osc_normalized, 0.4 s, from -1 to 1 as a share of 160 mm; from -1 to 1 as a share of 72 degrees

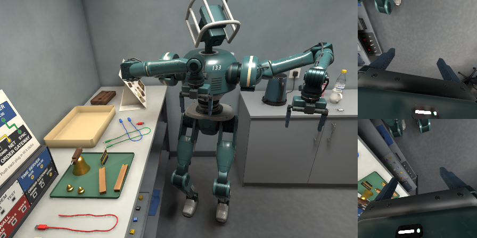R 354 21 277, 0 0 -100, 0 100 0, 110. L 297 456 235, 0 0 -100, 0 100 0, 110. Base. Camera 1236 263 750, -82 -30 -49, -32 95 -4

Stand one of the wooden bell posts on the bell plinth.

[0.000, 0.000, 0.000, 0.000, 0.000, 0.000, -1.00, 0.000, 0.000, 0.000, 0.000, 0.000, 0.000, -1.00, -0.243, -0.182, -0.001]
